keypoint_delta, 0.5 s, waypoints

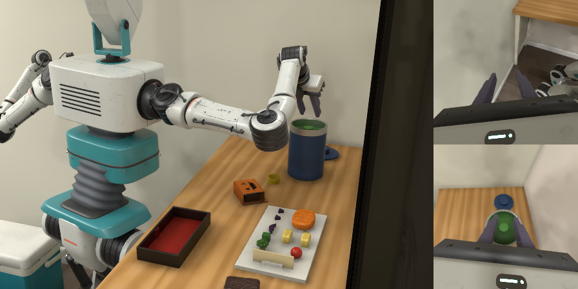R 300 486 1511, 34 78 53, 85 -1 -53, 42. L -484 574 1861, 65 74 17, 25 0 -97, 52. Base. Camera 707, 0 37 93, 100 0 0

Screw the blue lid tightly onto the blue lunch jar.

R546454568427552421503520478 L500500500 B500500500
